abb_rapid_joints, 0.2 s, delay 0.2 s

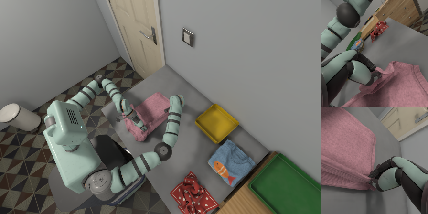R joints 94 34 -61 55 112 -77 -9, 687 -54 37, 1 -13 -99, 40 91 -12, 0, tips 11 39 102, 19 44 104, 3 47 105. L joints 87 46 -64 123 85 -59 37, 417 -64 74, 2 -19 -98, -21 96 -19, 0, tips 13 -36 102, 14 -49 105, 3 -47 104. Torso joints 133. Base. Camera 371 -455 983, 22 43 -88, 77 -63 -11
T_ROB_R: MoveAbsJ [93.9,33.9,-60.5,55.3,111.6,-77.2,-8.6], vmax, fine, tool0;
T_ROB_R: g_MoveTo 0.0;
T_ROB_R: Set_thumb [11.0,38.9,101.7];
T_ROB_R: Set_index [19.3,43.7,104.3];
T_ROB_R: Set_middle [3.2,46.9,104.9];
T_ROB_L: MoveAbsJ [87.3,45.8,-63.5,123.1,85.1,-59.3,37.2], vmax, fine, tool0;
T_ROB_L: g_MoveTo 0.0;
T_ROB_L: Set_thumb [13.5,-35.7,102.0];
T_ROB_L: Set_index [13.7,-49.0,104.6];
T_ROB_L: Set_middle [3.5,-47.4,104.3];
Set_torso [132.8];
Set_base [0.0,0.0,0.0];

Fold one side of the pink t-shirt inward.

T_ROB_R: MoveAbsJ [94.5,31.2,-61.3,52.9,110.8,-77.8,-10.1], vmax, fine, tool0;
T_ROB_R: Set_thumb [16.2,58.0,91.5];
T_ROB_R: Set_index [16.9,30.4,97.0];
T_ROB_R: Set_middle [3.9,37.9,100.5];
T_ROB_L: MoveAbsJ [80.3,50.2,-62.9,124.2,87.5,-53.1,22.1], vmax, fine, tool0;
T_ROB_L: Set_thumb [16.1,-55.6,92.0];
T_ROB_L: Set_index [16.7,-31.0,97.6];
T_ROB_L: Set_middle [3.9,-39.7,100.4];
Set_base [0.0,0.1,0.0];
